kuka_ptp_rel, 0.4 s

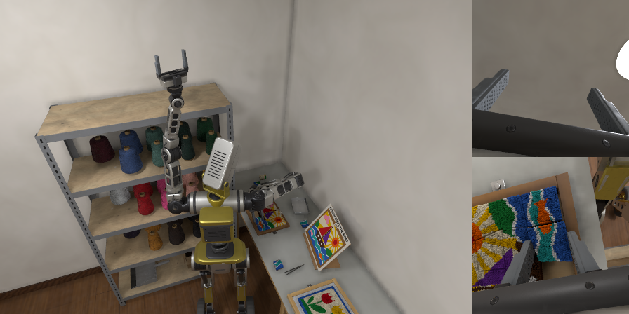R joints 91 60 -126 133 -96 78 -125, 213 -251 46, -35 -13 -93, -29 96 -3, 47. L joints 165 2 -51 24 120 14 73, 111 143 1155, -8 -5 100, -58 81 -1, 110. Torso joints 423. Base. Camera -1083 -97 1473, 82 -1 -58, -3 -100 -3

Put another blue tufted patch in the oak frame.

R: PTP_REL {A1 -4.21, A2 -5.47, A3 1.83, A4 0.31, A5 -5.12, A6 5.04, A7 10.33}
R: GRIP(42.6)
L: PTP_REL {A1 0.21, A2 -0.30, A3 -0.14, A4 -0.69, A5 -1.12, A6 -0.12, A7 1.28}
